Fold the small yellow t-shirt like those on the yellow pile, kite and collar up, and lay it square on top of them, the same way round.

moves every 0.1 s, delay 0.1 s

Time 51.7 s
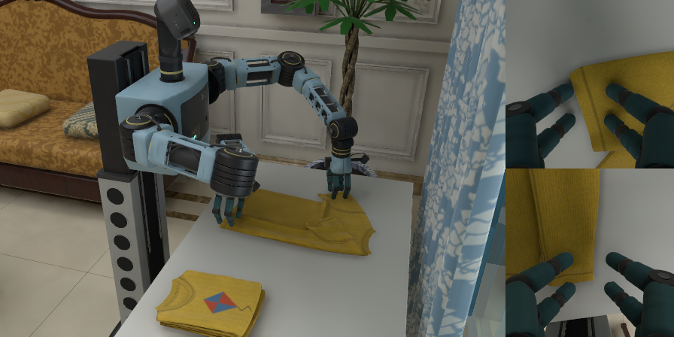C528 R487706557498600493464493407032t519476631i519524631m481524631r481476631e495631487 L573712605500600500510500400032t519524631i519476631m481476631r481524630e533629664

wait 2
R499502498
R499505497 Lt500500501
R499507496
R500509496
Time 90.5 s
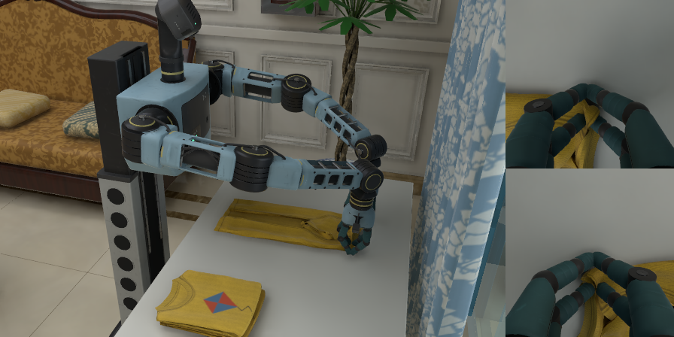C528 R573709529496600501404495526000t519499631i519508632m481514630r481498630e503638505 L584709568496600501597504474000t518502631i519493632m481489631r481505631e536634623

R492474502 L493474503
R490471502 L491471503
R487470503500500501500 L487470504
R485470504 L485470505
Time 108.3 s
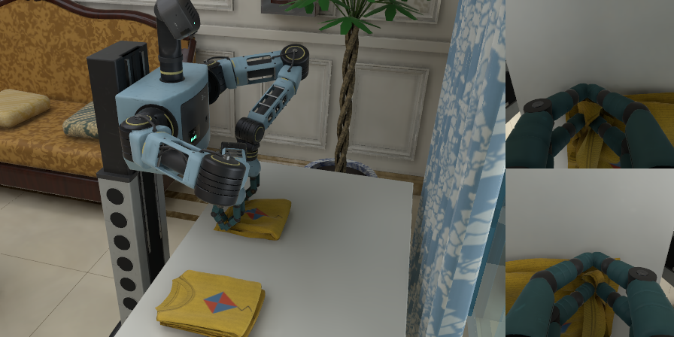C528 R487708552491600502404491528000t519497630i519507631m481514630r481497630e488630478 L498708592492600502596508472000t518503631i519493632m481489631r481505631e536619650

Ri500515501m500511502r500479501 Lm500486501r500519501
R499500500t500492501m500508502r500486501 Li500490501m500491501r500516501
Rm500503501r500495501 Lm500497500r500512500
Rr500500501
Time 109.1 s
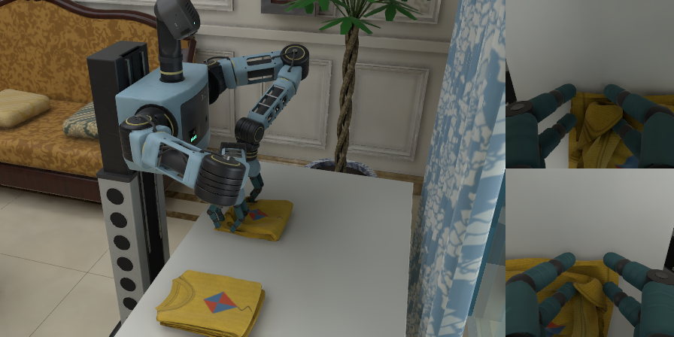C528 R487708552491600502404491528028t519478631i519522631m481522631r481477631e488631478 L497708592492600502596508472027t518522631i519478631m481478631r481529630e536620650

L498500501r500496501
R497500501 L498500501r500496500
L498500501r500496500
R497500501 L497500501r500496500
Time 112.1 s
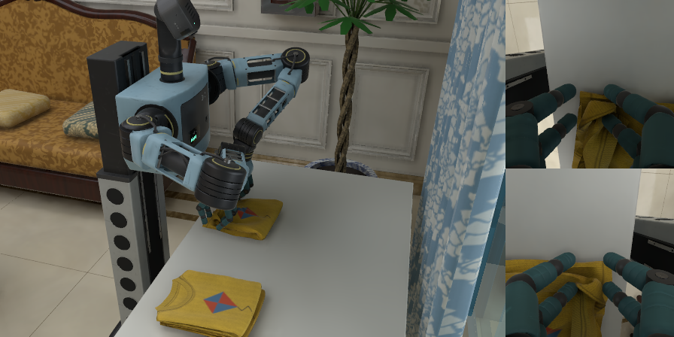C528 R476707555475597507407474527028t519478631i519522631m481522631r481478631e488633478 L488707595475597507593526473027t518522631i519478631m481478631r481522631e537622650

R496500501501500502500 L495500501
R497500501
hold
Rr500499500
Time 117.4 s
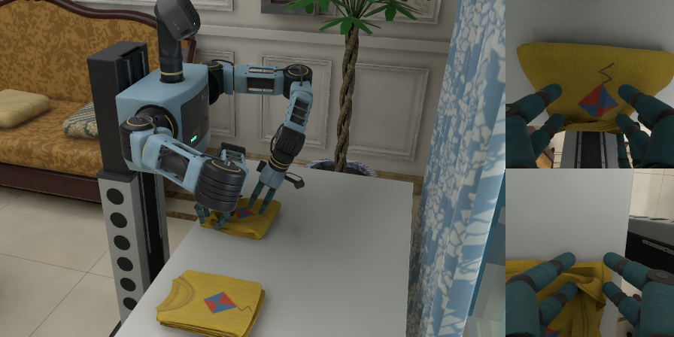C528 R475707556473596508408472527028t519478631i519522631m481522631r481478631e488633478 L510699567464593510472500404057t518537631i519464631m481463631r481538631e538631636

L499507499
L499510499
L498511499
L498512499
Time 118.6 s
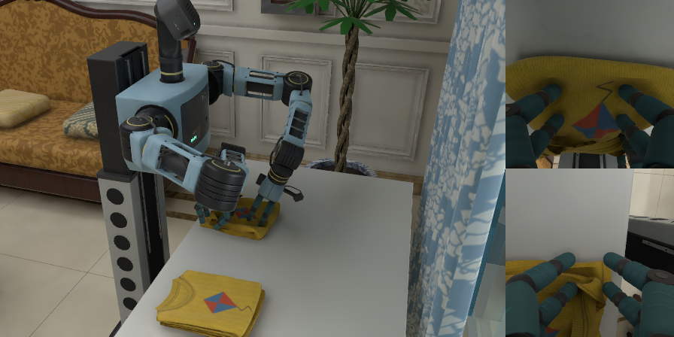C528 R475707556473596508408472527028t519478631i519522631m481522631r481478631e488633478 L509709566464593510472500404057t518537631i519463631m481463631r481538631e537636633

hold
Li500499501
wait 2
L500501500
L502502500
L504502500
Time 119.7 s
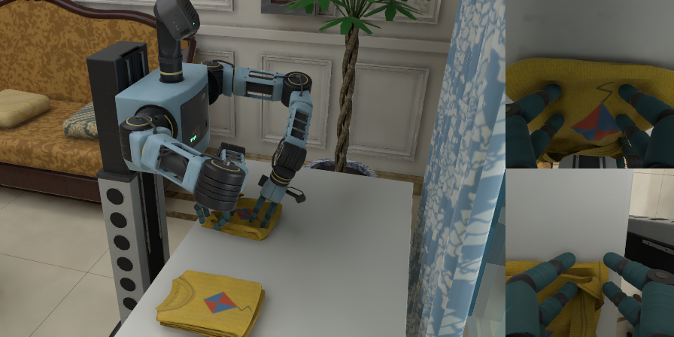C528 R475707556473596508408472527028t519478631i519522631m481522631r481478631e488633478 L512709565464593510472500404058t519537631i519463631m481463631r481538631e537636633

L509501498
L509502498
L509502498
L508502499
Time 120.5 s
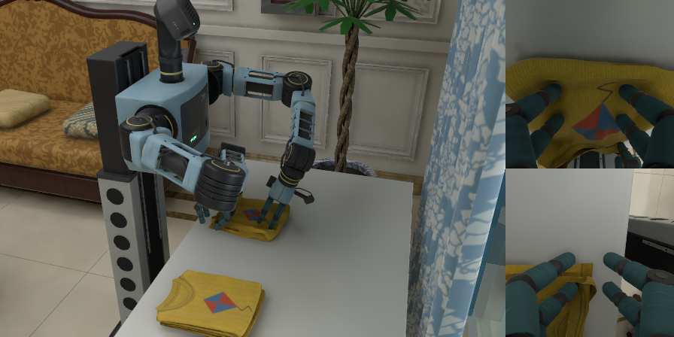C528 R475707556473596508408472527028t519478631i519522631m481522631r481478631e488633478 L517709564464593510472500404058t519537631i519463631m481463631r481538631e537636631

hold
L502501500
Lt501500500
hold
hold
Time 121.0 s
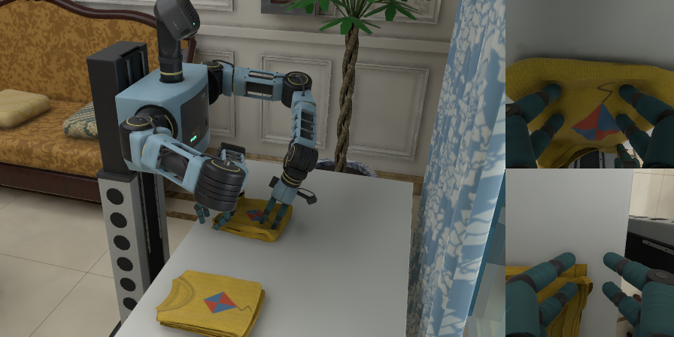C528 R475707556473596508408472527028t519478631i519522631m481522631r481478631e488633478 L519709564464593510472500404058t519537631i519463631m481463631r481538631e537636631

L501501500t500499501
L502501500
L504501500
R500501500 L506501499
L507501499
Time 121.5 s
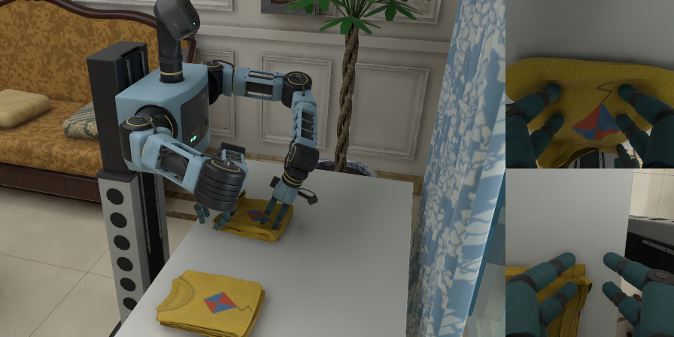C528 R475707556473596508408472527028t519478631i519522631m481522631r481478631e488633478 L520709563464593510472500404057t519537631i519463631m481463631r481538631e537636631

L508502499
R499501501 L509502499
R499501501 L509501498t500501500
L509501498
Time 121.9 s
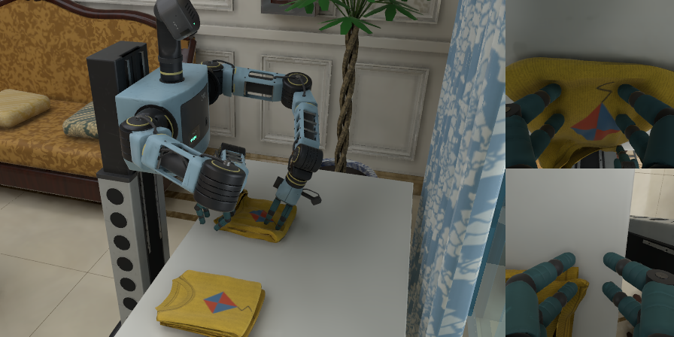C528 R475708555473596508408472527028t519478631i519522631m481522631r481478631e488634478 L522709563464593510472500404057t519536631i519463631m481463631r481538631e537636630

R500501500 L509501498
L509501498
R500501500 L508501499
R499501501 L508501499
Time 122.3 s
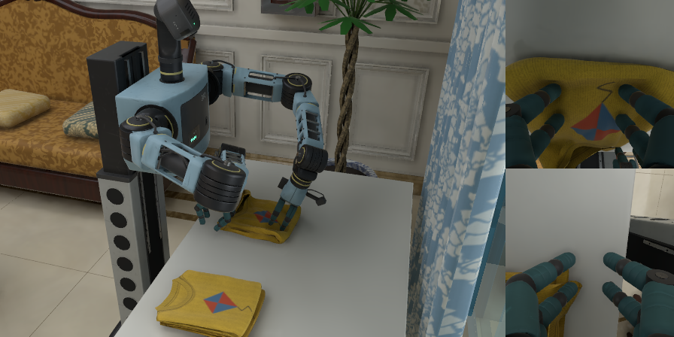C528 R475708555473596508408472527028t519478631i519522631m481522631r481478631e488634478 L526709562464593510472500404058t518537631i519463631m481463631r481538631e537636629

R499501501 L508502499
R499501501 L508502498t501500499
L508501498
L506501499
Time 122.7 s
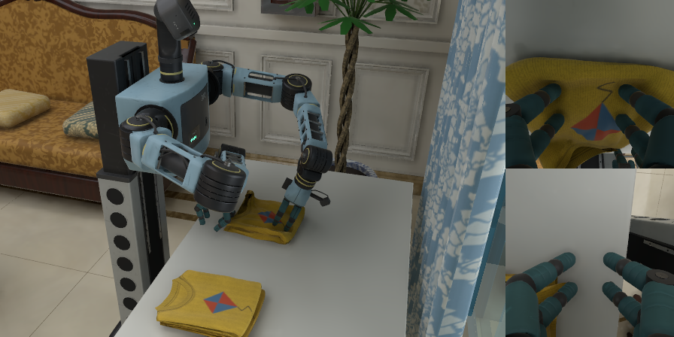C528 R475708556473596508408472527028t519478631i519522631m481522631r481478631e488634478 L529709561464593510472500404058t519537631i519463631m481463631r481538631e537637628

L505501500
hold
hold
Lt500500501i500500501
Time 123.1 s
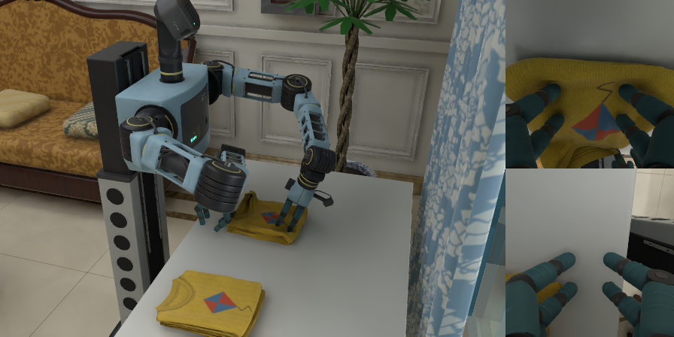C528 R475709556473596508408472527028t519478631i519522631m481522631r481478631e488634478 L530709561464593510472500404058t519537630i519463631m481463631r481538631e537637628

hold
hold
hold
Lt499500500
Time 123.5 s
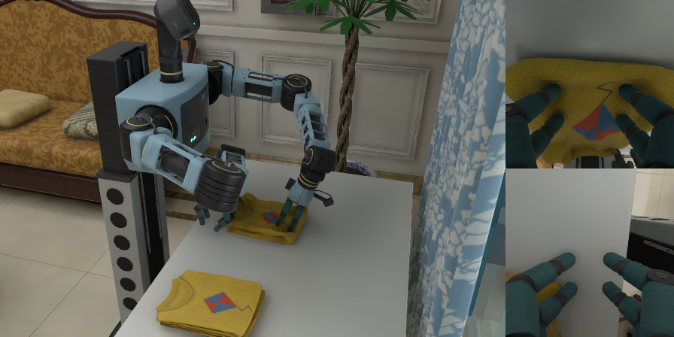C528 R475708556473596508408472527028t519478631i519522631m481522631r481478631e488634478 L530709561464593510472500404058t519537631i519463632m481463631r481538631e537637628

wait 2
Li500500499
hold
R500497501
R500493503 Lt501500500
R501488505500500499500
R502484507499500498500
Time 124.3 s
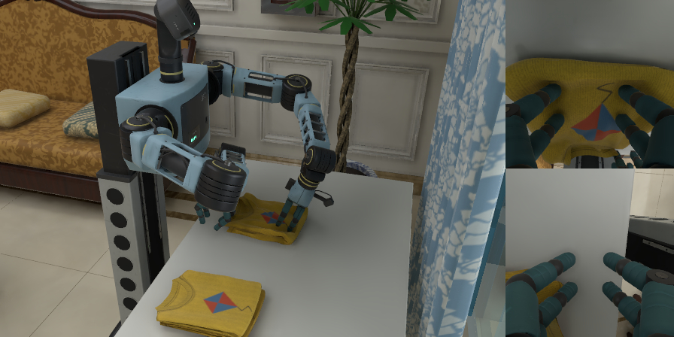C528 R475707556473596508408472527028t519478631i519522631m481522631r481478631e488634479 L530709561464593510472500404058t518537631i519463631m481463631r481538631e537637628

R504481509499500497500
R505480512
R507481514499500497500 Li500500501
R509482515
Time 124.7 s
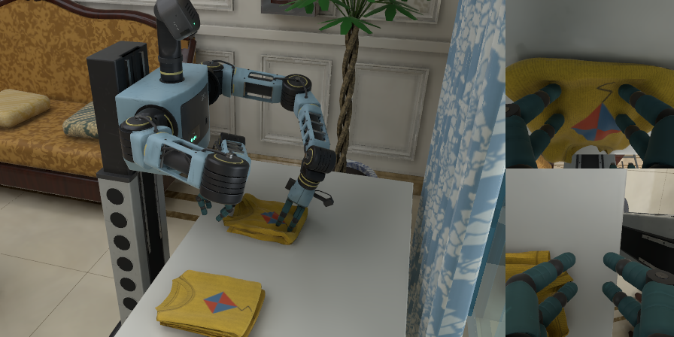C528 R477701559476597507407475527028t519478631i519522631m481522631r481478631e490631481 L530709561464593510472500404058t519537631i519463631m481463631r481538631e537637628

R512484515499500497500
R514486516500500497500
R515489517500500497500
R517491519499500497500
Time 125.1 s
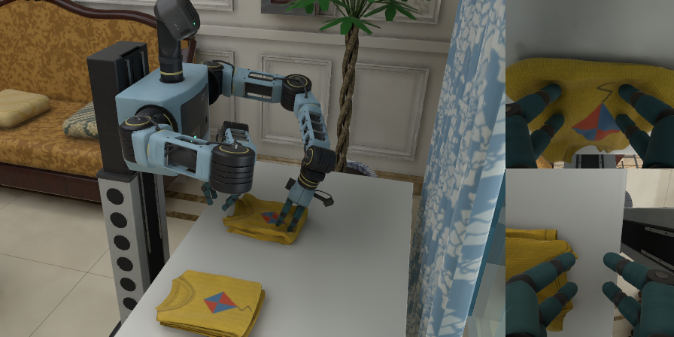C528 R482695565480598506406479527028t519478631i519522631m481522631r481478631e495627487 L530709561464593510472500404058t519537631i519463631m481463631r481538631e537637627

R519493520499500497500
R521495521499500497500 Lt500500501
R523498521500500497500
R524500522500500497500
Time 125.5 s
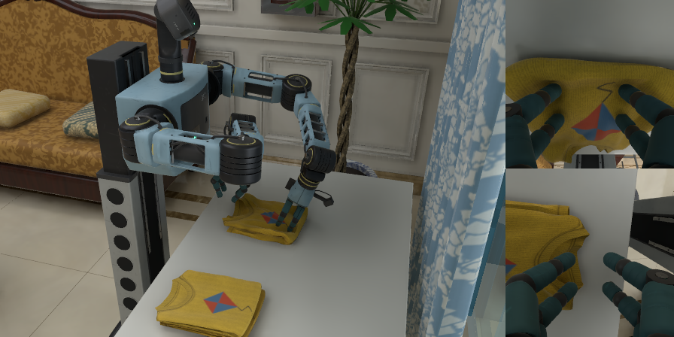C528 R489693572483598504405482527028t519478631i519522631m481522631r481478631e499626495 L530709561464593510472500404058t519537632i519463631m481463631r481538631e537637627

R524502521500500497500
R522503519500500497500
R518503516
R514503512500500498500 Lt500500499
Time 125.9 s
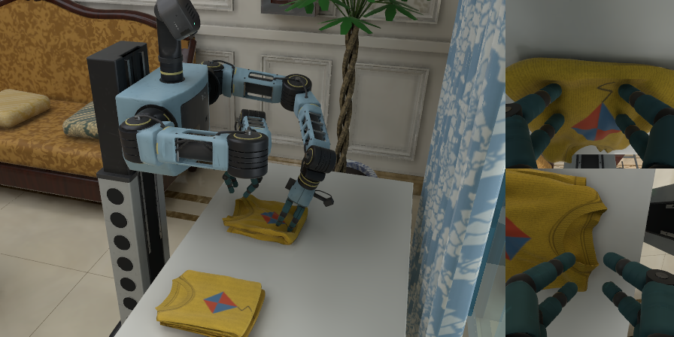C528 R497694579485599504405485527028t519478631i519522631m481522631r481478631e502627502 L530709561464593510472500404058t518537632i519463631m481463631r481538631e537637628

R508502507
hold
hold
hold
R501508501
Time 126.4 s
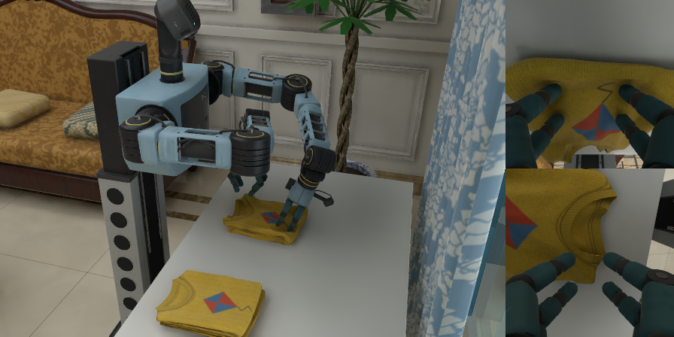C528 R499695580486599504405486527028t519478631i519522631m481522631r481478631e503627503 L530709561464593510472500404058t518537631i519463631m481463631r481538631e537637628

R502515502 Li500499500
R502520502500500501500
R501520502
R500519502
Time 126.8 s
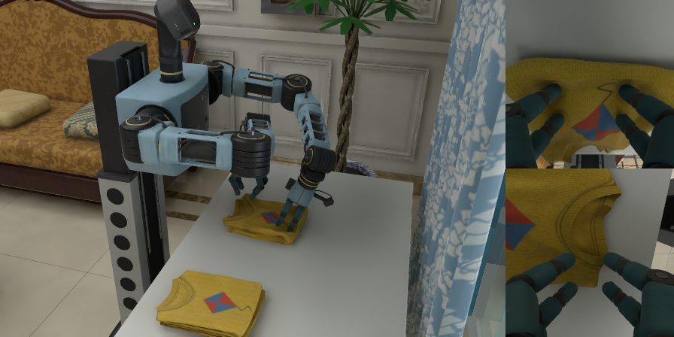C528 R500700581485599504405485527028t519478631i519522631m481522631r481478631e503630505 L530709561464593510472500404058t518537631i519463631m481463631r481538631e537637628

R499517502501500501500
R497515502 Lt501499500
R497513502
R496511502
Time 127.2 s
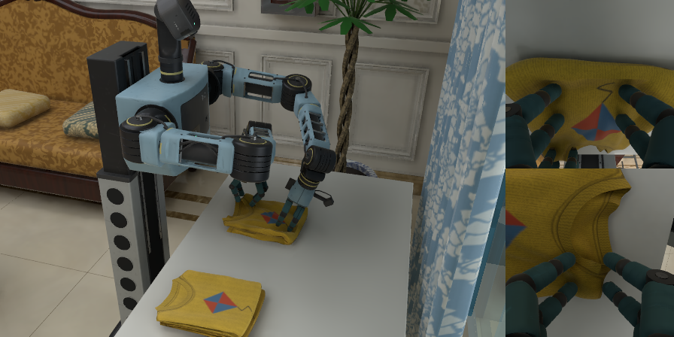C528 R500705582484599504405484527028t519478631i519522631m481522631r481478631e504633505 L530709561464593510472500404058t518537631i519463631m481463631r481538631e537637628

R495509502500500501500 Lt500500501
R493506502
R492503502501500502500
R491502503
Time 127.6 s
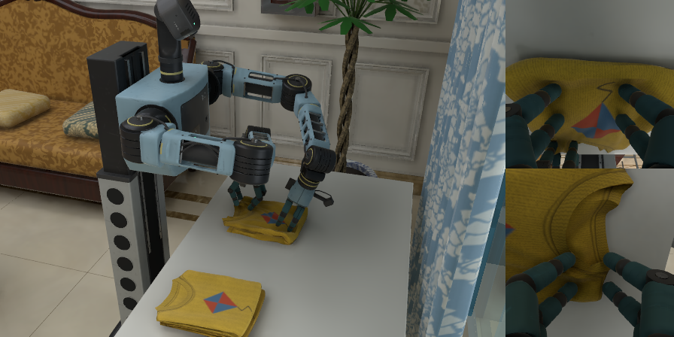C528 R498708582483599504405483527028t519478631i519522631m481522631r481478631e504635506 L530709561464593510472500404058t519537631i519463631m481463631r481538631e537637628

R491501503501500502500e500500501
R490501503
R490501503500500502500
R490502503
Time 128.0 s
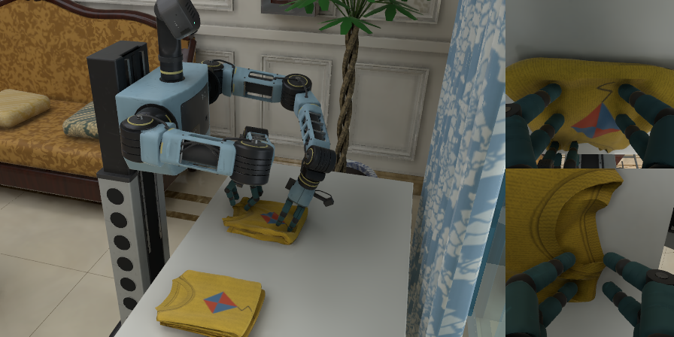C528 R496709583482598505406481527028t519478631i519522631m481522631r481478631e504635507 L530709561464593510472500404058t519537632i519463631m481463631r481538631e537636627

R490502503501500502500 Lt500500499
R490501503
R490501502501500502500
R491501502
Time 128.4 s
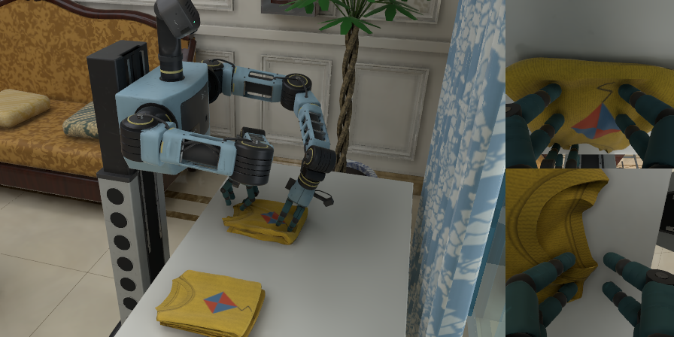C528 R492709584480598506406479527028t519478631i519522631m481522631r481478631e504636507 L530709561464593510472500404058t519537631i519463631m481463631r481538631e537636627

R491501503500500502500
R490501503
R490501503500500502500
R492499502
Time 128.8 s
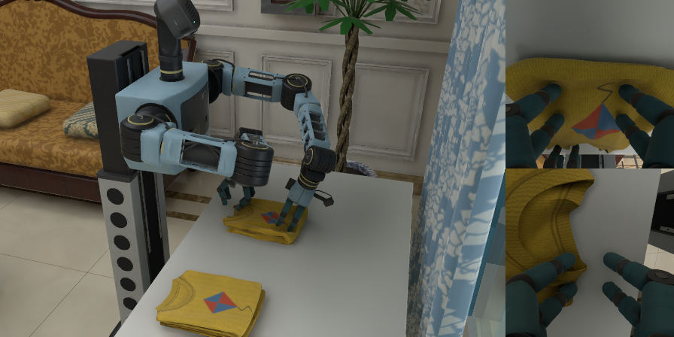C528 R489710585478597506406477527028t519478631i519522631m481522631r481478631e504636508 L530709561464593510472500404058t519537631i519463631m481463631r481538631e537636627

R494495501 Lt500499501i500499500
R495490500
R495487499
R496484497
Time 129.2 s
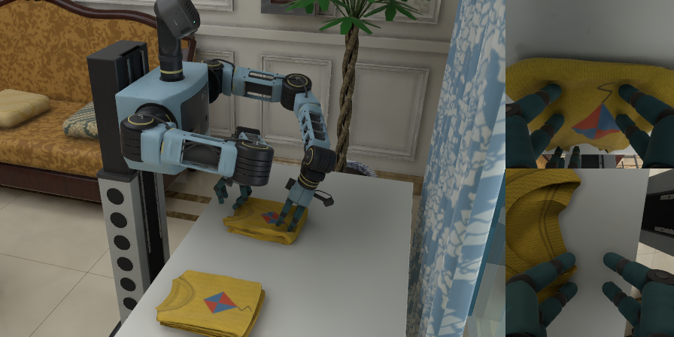C528 R487708585477597506407476527028t519478631i519522631m481522631r481478631e504636508 L530709561464593510472500404058t519537631i519463631m481463631r481538631e537636627

R498481495
R500479493
R501478492500500500500
R502479491
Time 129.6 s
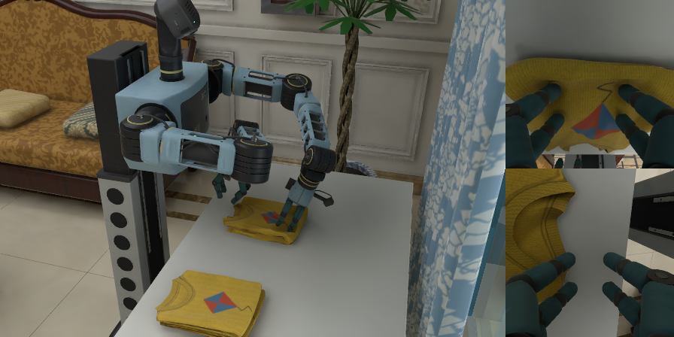C528 R486702584477597506407476527028t519478631i519522631m481522631r481478631e504633506 L530709561464593510472500404058t519537631i519463631m481463631r481538631e537636627

R502483493
R501489495
hold
hold
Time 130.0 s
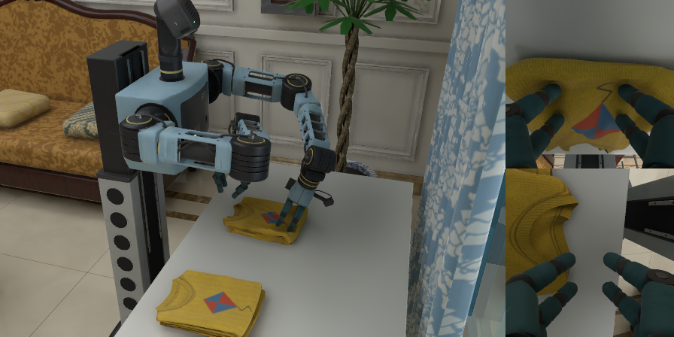C528 R487696581477597507407476527028t519478631i519522631m481522631r481478631e503630503 L530709561464593510472500404058t519537631i519463631m481463631r481538631e537636627

hold
R500499497t500494500i500506500m500506500r500494500 L500496500t500495500i500505500m500505500r500495500
R500498494t500493500i500508500m500508500r500492500 L502491500
R501497489m500507500r500493500 L503487499m500505500r500495500
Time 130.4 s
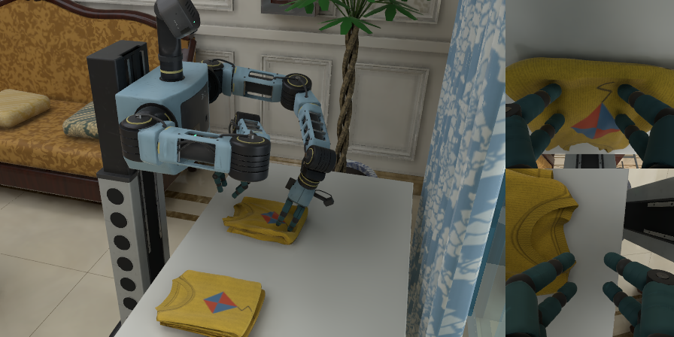C528 R487696580477597506407476527036t519474631i519525631m481525631r481475631e502630502 L531708561464593510472500404053t519534631i519465631m481466631r481535631e537636627

R501496485 L503485499t500496500i500505500m500505500r500495500
R502495481500501499500 L503484499t500494499i500509499m500509499r500491499
R502494478 L502484500t500482495i500526493m500526493r500474493
R504494475 L502488502501498500500t500474491i500538485m500537485r500462485
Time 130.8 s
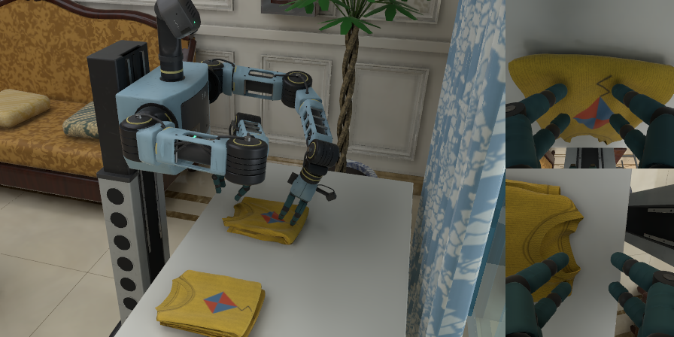C528 R488694574477597507407476527043t519471631i519530631m481529631r481471631e500628495 L532703560464593510472500404035t519526630i519475630m481476630r481525630e537633628

R506494473499500499500 L503491504501495499500t500504501i500496501m500495501r500504501
R507495472 L504494507502491498500
R506497479 L503496506502492498500
R503498489
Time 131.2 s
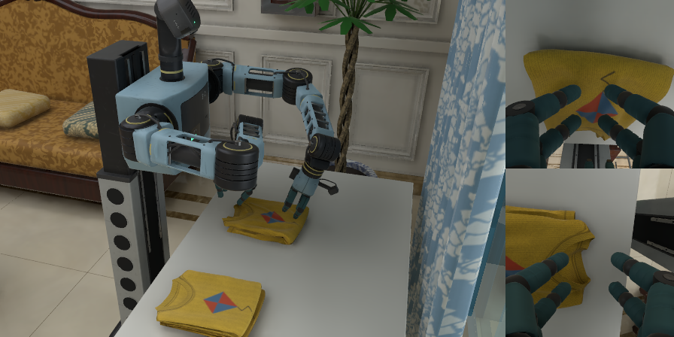C528 R490693566478597507407477527043t519471631i519530631m481529631r481471631e496627489 L533701562465593509479501402031t519526631i519479630m481479630r481521630e537632629

Lt500502500
hold
hold
R500500499 L500499501500499500500r500501500
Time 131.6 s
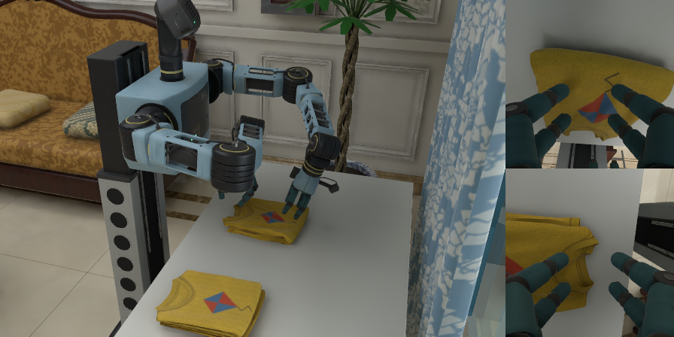C528 R491692564478597506407477527043t519471631i519530631m481529631r481471631e495627486 L534700562465593509481503402042t519530631i519471631m481471631r481529631e537631630

R501499496 L500498503501497499500
R504499493 L502497505501494499500
R506498490 L503497507502491498500
R508498487500501499500 L504496509503488498500
